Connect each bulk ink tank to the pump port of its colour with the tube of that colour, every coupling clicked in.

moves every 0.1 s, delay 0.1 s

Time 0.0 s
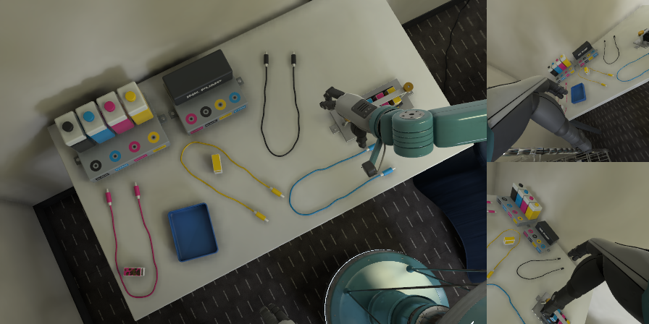C579 R551762324500600500437500577096t515488623i521606624m504606625e640708311 L520767217500600500563500422096t515512623i521394624m504394625e547754135

hold
R500501500 L500501500
R500505500e500502501 L500504500e499503499
R500509500e500506501 L500509500e498508499
R500513500e500511502 L500513500e498512499
R500516500e500514502 L499517500e497514498
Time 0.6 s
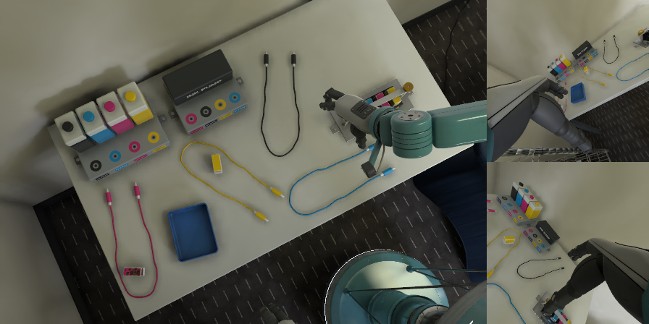C579 R551765324500600500437500577096t515488623i521606624m504606625e640711311 L520770217500600500563500422096t515512623i521394624m504394625e547757135

R500521500e499517502 L499521500e496516497
R500525500e499521502 L499526501e498519498
R500527500e499523502 L500530501499500499500e501522499
R500526500e499522502 L500528501e502522500
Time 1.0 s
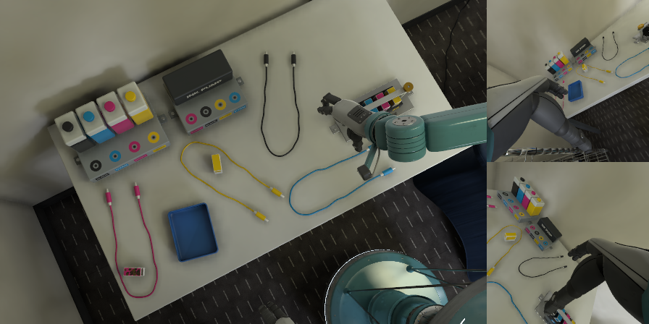C579 R551775324500600500437500577096t515488623i521606624m504606625e640720312 L520780217500600500563500422096t515512623i521394624m504394625e546765134

R500522500e499520502 L500524500e501521500
R500520500e499519503 L499523500e499521501
R500521500e499520503 L499523501499500499500e498522502
R499522500e499521503 L499524501e499521502
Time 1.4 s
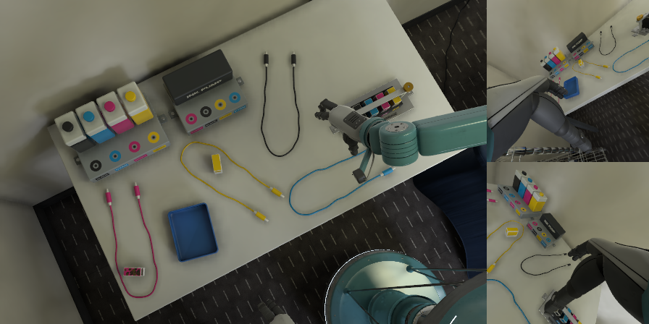C579 R551785324500600500436500577096t515488623i521606624m504606625e639729313 L520791217501600499563498422096t515512623i521394624m504394625e546774134

R500521501e499520503 L500523501e499520501
R500521500e499520503 L500524500499500499500e499521501
R500520500e499520503 L500523500e498521502
R500521500e499521504 L499524501499500499500e499521501
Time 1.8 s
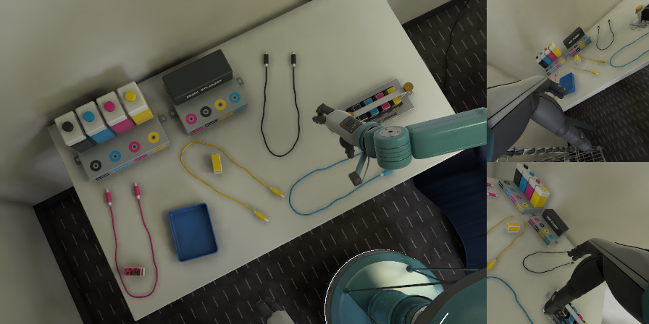C579 R551793324500600500437500577096t515488623i521606624m504606625e639735314 L520800217502600497563497423096t515512623i521394624m504394625e546781134

R500521501e499521504 L499524501e499520501
R500522500e499521504 L499525501499500499500e499521501
R500521500e499520504 L500524500e498521502
R500521500e499521505 L500525501499500499500e498522502
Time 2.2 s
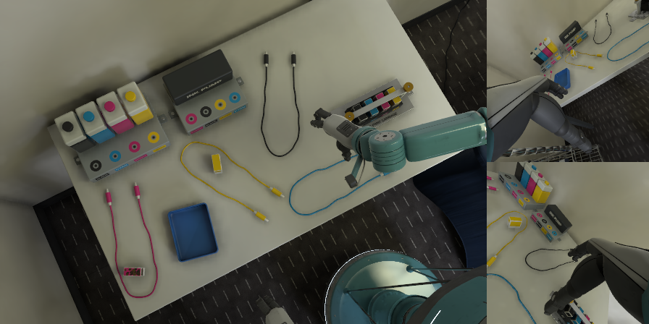C579 R551803324500600500437500577096t515488623i521606624m504606625e639746316 L519812217504600496563494423096t515512623i521394624m504394625e545792135

R500522500e499522505 L499526501498500499500e498522502
R500522500e499522504 L499526501e499521502
R500520500e499520505 L499524501499500499500e499520501
R500520500e499520505 L500524500499500499500e499520501
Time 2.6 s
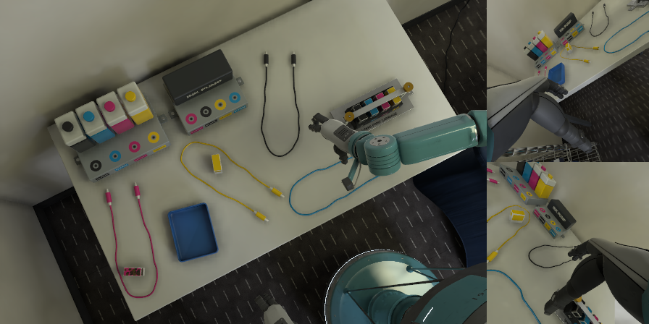C579 R551813324500600500437500577096t515488623i521606624m504606625e638756319 L519823218505600494563492423096t515512623i521394624m504394625e545802136

R500521500e498521505 L499525500499500499500e499521501
R500522500e498522505 L499527501498500499500e498521502
R500521500e499521505 L499526501498500499500e498520502
R500519500e499519505 L500524501499500499500e498520502
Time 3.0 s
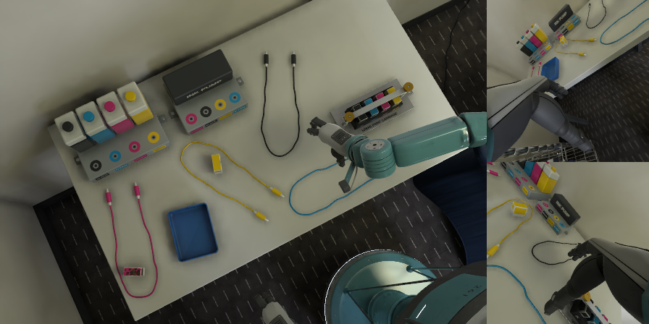C579 R551822324500600500437500577096t515488623i521606624m504606625e638765321 L519834218506599492563490423096t515512623i521394624m504394625e544810137

R500520500e498520506 L500525501499500498500e499521502
R500520500e498520506 L500526501498500498500e498521502
R500518500e498519506 L499524500e497519502
R500515500e499518507 L499519500499500499500e496519502
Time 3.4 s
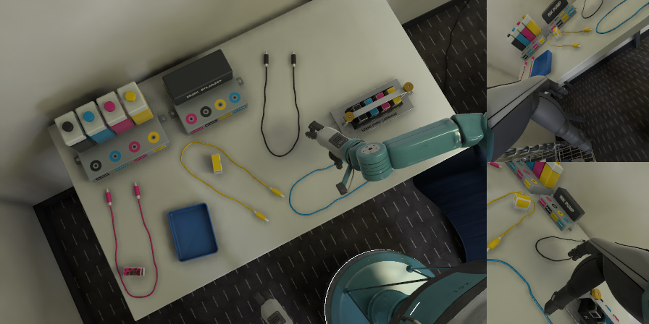C579 R551830324500600500437500577096t515488623i521606624m504606625e637773324 L519845218509599489563486423096t515512623i521394624m504394625e543819137

R500511500e499514506 L500514500499500499500e496516502
R500505500e499507503 L500509501e498509502
L500504500
hold
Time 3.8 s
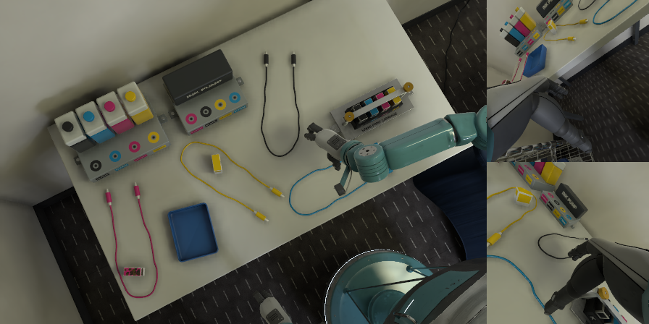C579 R551834324500600500437500577096t515488623i521606624m504606625e637777325 L519850218509599488562485423096t515512623i521394624m504394625e542824138

hold
hold
hold
L500501500 B501500501
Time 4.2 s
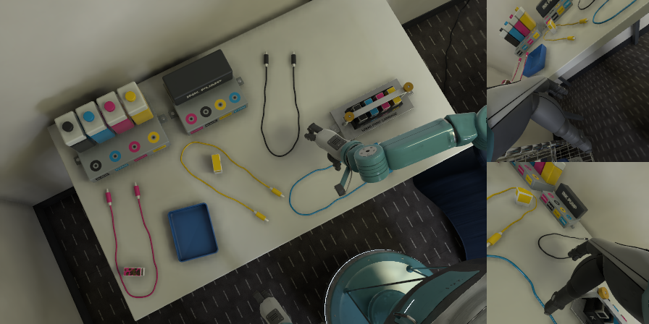C579 R551834324500600500437500577096t515488623i521606624m504606625e637777325 L519850218509599488562485423096t515512623i521394624m504394625e542823138

B509498506
B521495514
B529493519
B526494517
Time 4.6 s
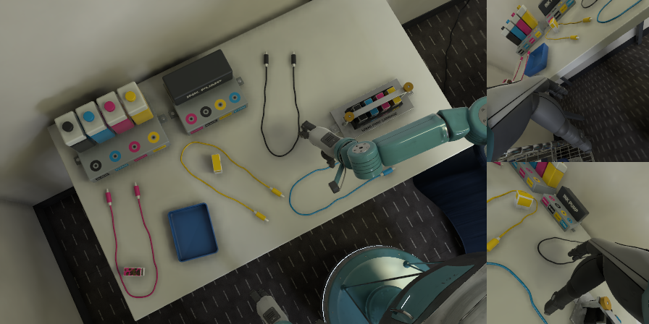C579 R543834328500600500434500575096t515488623i521606624m504606625e629777332 L515850221510599489565485426096t515512623i521394624m504394625e541823142

B514497509
hold
B499500501
B501500502
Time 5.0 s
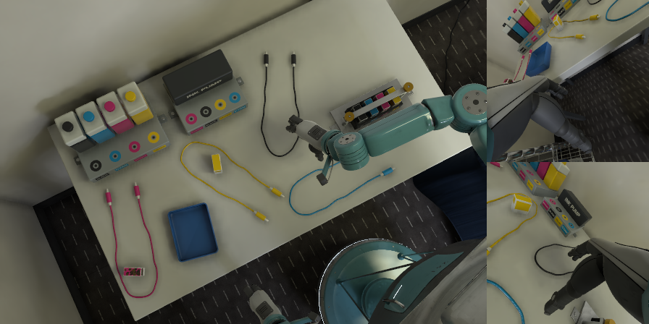C579 R539833329500600500432500574096t515488623i521606624m504606625e625777336 L513850222510599489567485427096t515512623i521394624m504394625e541823144

B503499502
B504499502
B505499503
B506499504
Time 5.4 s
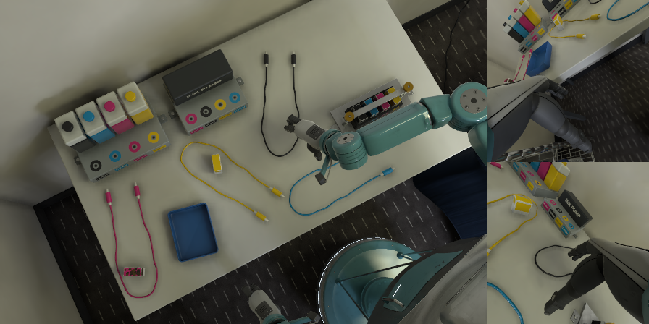C579 R537834330500600500432500573096t515488623i521606624m504606625e623777337 L512850223510599489567485427096t515512623i521394624m504394625e540823144

B507498505
B508498505
B509498506
B509498506
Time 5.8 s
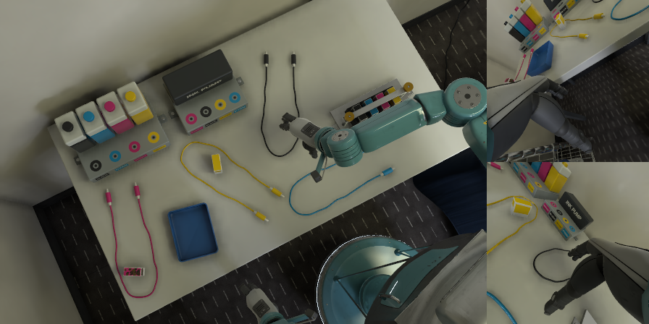C579 R534834332500600500431500572096t515488623i521606624m504606625e619777340 L510850224510599489568485428096t515512623i521394624m504394625e540823146

B509498506
B509498506
B510497507
B510497507
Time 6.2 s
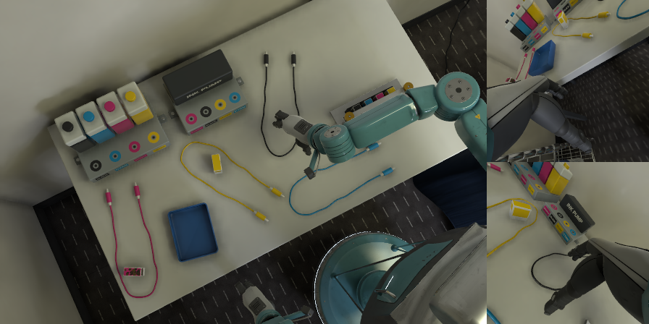C579 R529834334500600500429500571096t515488623i521606624m504606625e615777344 L508850226510599489570485430096t515512623i521394624m504394625e539823148

B510498507
B510498507
B510498507
B510498507
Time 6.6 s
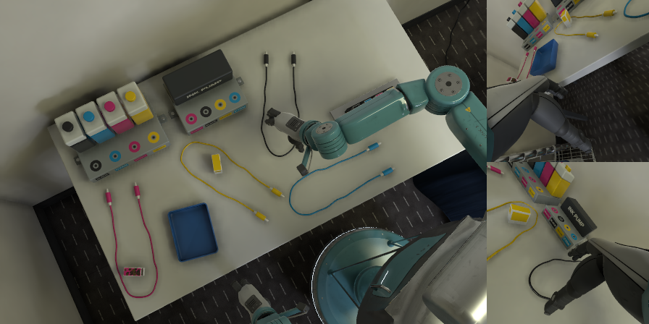C579 R524834335500600500428500569096t515488623i521606624m504606625e610777347 L505850227511599490571485431096t515512623i521394624m504394625e538823150

B510497506
B509497506
B509498506
B508499506
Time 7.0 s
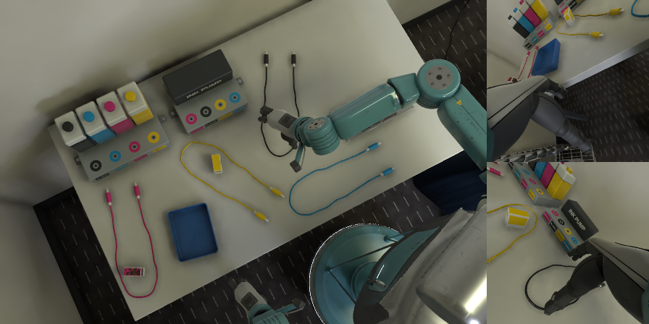C579 R520834337500600500427500568096t515488623i521606624m504606625e606777350 L503850228511599490572485433096t515512623i521394624m504394625e538823152

B507498505
B507498505
B506499504
B505499503
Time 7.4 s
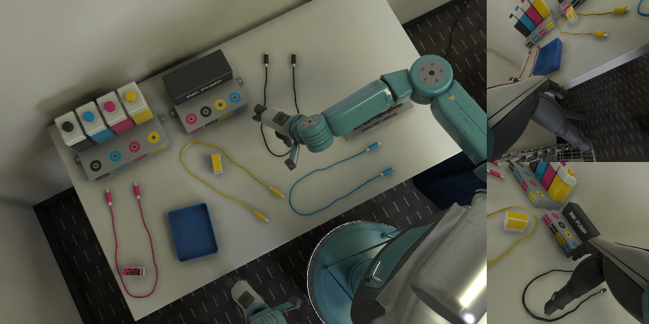C579 R516834339500600500425500567096t515488623i521606624m504606625e601777353 L501850229511599490574485434096t515512623i521394624m504394625e537823154

B504499503
B504499503
hold
B501500501
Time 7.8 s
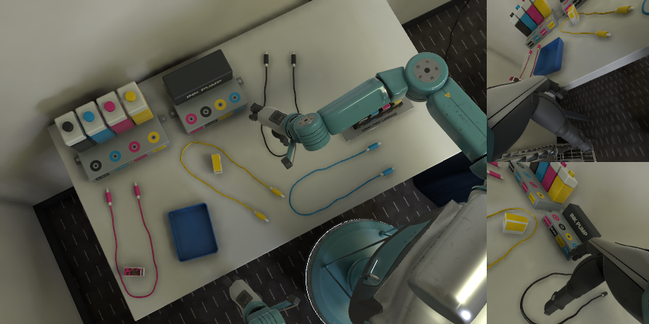C579 R514834339500600500425500566096t515488623i521606624m504606625e600777354 L500850230511599490574485434096t515512623i521394624m504394625e536823154

hold
B501499500
B502499501
B503499502
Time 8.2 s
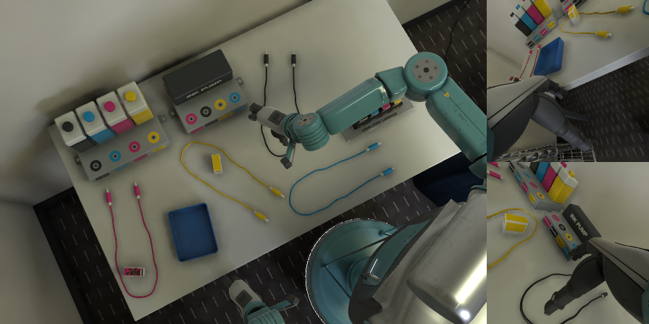C579 R514834339500600500425500566096t515488623i521606624m504606625e599777355 L500850230511599490574485435096t515512623i521394624m504394625e536823155

B503500502
B504499502
B504499503
B505499503
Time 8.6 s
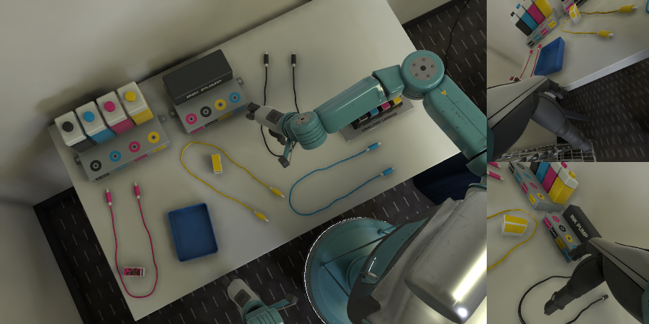C579 R512834340500600500424500565096t515488623i521606624m504606625e597777356 L499850230511599490575485435096t515512623i521394624m504394625e536823155

B505499503
B504499503
B504499503
B504499503
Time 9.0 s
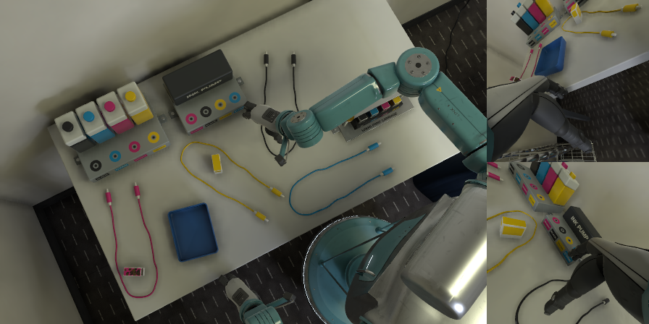C579 R510834340500600500424500565096t515488623i521606624m504606625e595777357 L498850231511599490575485436096t515512623i521394624m504394625e535823156

hold
B502500501
hold
hold
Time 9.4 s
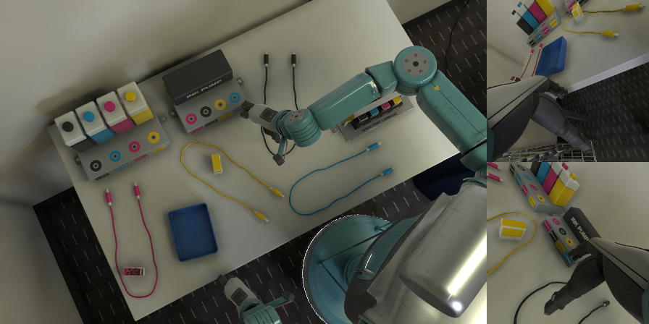C579 R509834341500600500423500564096t515488623i521606624m504606625e594777358 L497850231511599490576485436096t515512623i521395624m504394625e535823157

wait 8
Li500499500
Li500498499
hold
Li500499500
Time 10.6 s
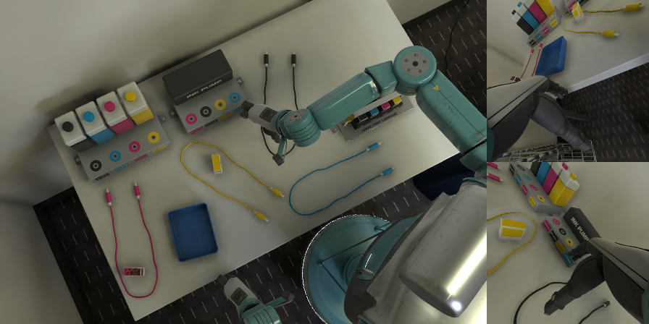C579 R509834341500600500423500564096t515488623i521606624m504606625e594777358 L497850231511599490576485436096t515512623i521396625m504394625e535823157

hold
hold
hold
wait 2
Li500498500 B501499499
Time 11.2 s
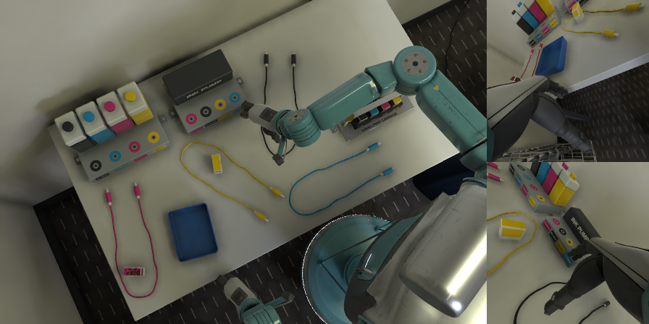C579 R509834341500600500423500564096t515488623i521606624m504606625e594777358 L497850231511599490576485436096t515512623i521395624m504394625e535823157

B502498498
hold
Li502496499
Li502494498
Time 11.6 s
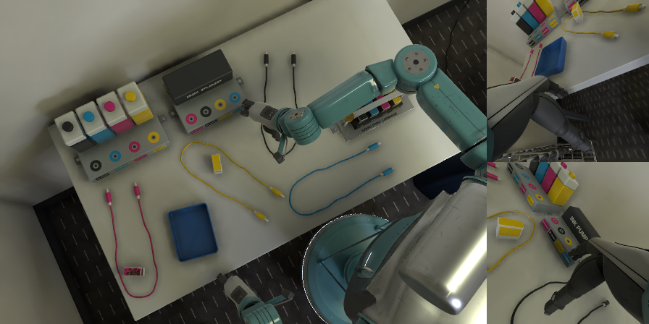C579 R509834342500600500424500565096t515488623i521606624m504606625e594777359 L497850232511599490576485436096t515512623i520398625m504394625e535823158

Li503494498
Li502493498
Li503493498
Li503493497
Li503492497
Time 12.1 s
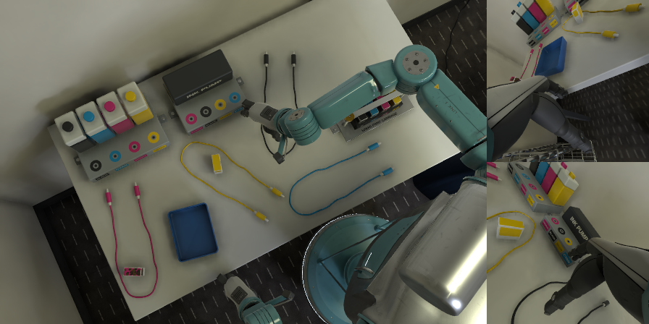C579 R509834342500600500424500565096t515488623i521606624m504606625e594777359 L497850232511599490576485436096t515512623i520397625m504394625e535823158

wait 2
L500500501500500500500i503491496
Li503491496
L499500501i503490496
Li503493498
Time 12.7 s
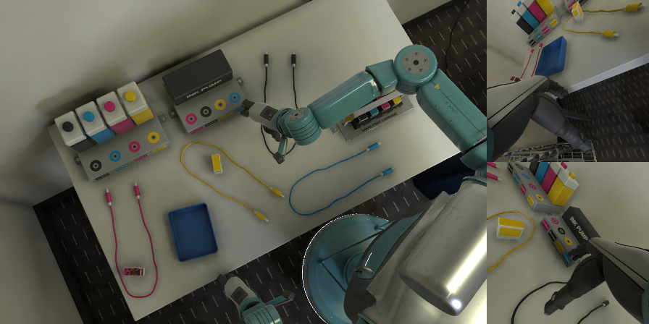C579 R509834342500600500424500565096t515488623i521606624m504606625e594777359 L497850231511599490576485437096t515512623i521396624m504394625e535823157

Li502494498
Li502496499
Li502497499
Li501499500
Li501499500
Li501500500
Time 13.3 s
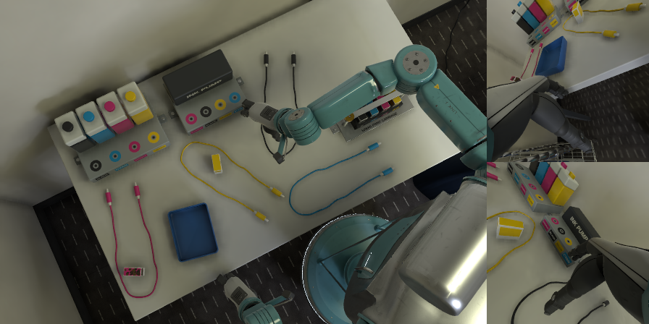C579 R509834342500600500424500565096t515488623i521606624m504606625e594777359 L497850232511599490576485437096t515512623i522398625m504394625e535823157

L500500500500500500500i501500500
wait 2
Li499498500
Li499497499
R503493500 L494495495501499500500
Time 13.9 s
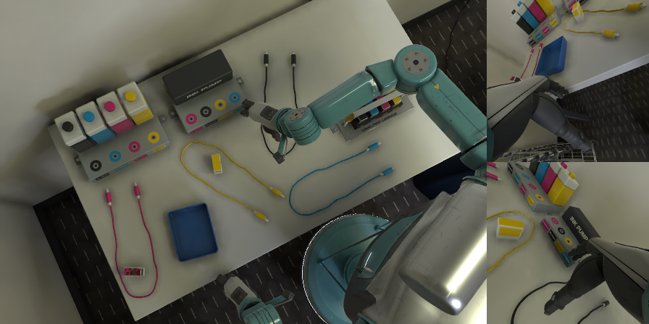C579 R509834342500600500424500565096t515488623i521606624m504606625e594777359 L497850232511599490576485437096t515512623i522397625m504394625e535823157

R510481499 L484486487502497500500i499497499
R518471500 L475478484504494500500
R525469502 L468472487505492500500i500496499
R530469504 L464468497506490501500
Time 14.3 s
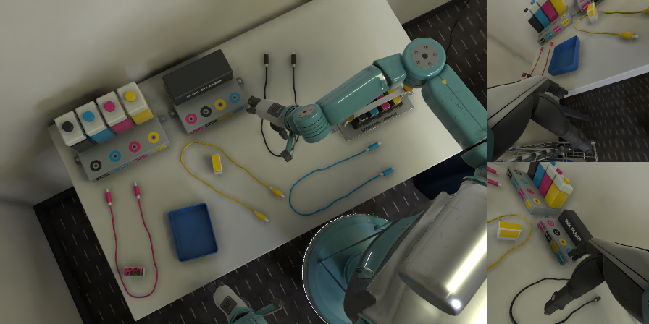C579 R516823342499600500424500565096t515488623i521606624m504606625e600771363 L487842227512599496581488442096t515512623i521395624m504394625e532821156

R534471506 L463466508507489501500
R535472506 L464467518507489500500
R535474507 L467469526507489500500
R532478507 L470472531508488501500
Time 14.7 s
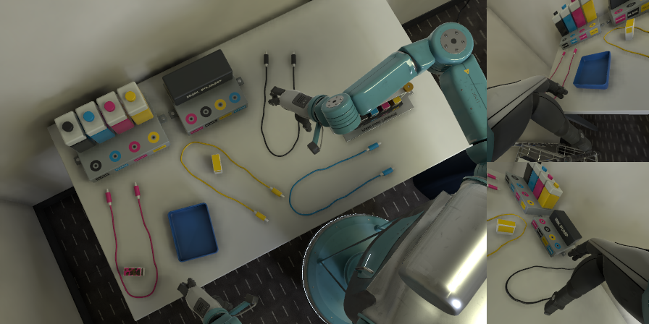C579 R529813344499600500424499565096t515488623i521606624m504606625e609767367 L474829232512599507588493453096t515512623i521394624m504394625e521818161

R526483505 L474475533508488501500
R518488504 L479479529507489501500
R511493503 L485485523506491501500
R506496501 L491491516505493501500
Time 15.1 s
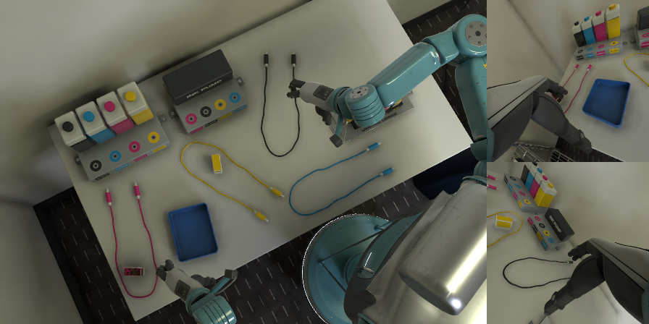C579 R540806346500600500424500565096t515488623i521606624m504606625e621763370 L463819247509598520595498470096t515512623i521394624m504394625e506815176

R503498500 L495495510504496500500
R502499500 L497497506502498500500
L499499503501499500500
hold
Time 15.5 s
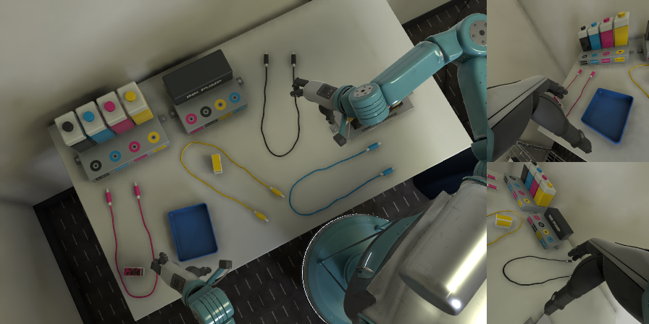C579 R541805346500600500424500565096t515488623i521606624m504606625e622762370 L461817250508597524597499474096t515512623i521394624m504394625e504815179

L500500500
hold
hold
B504499498
B515497492
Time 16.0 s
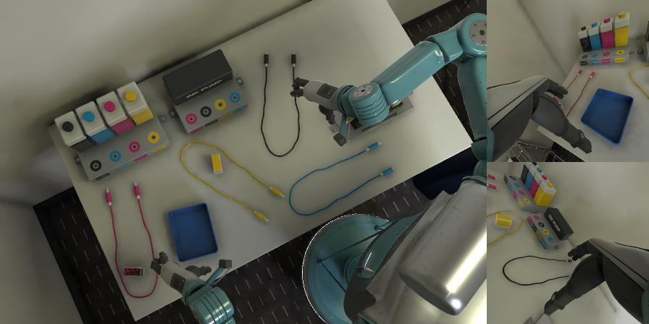C579 R541805346500600500424500565096t515488623i521606624m504606625e621762371 L461817251508597524596499474096t515512623i521394624m504394625e504815180

B529494484
B542490476
B550488472
B553488470
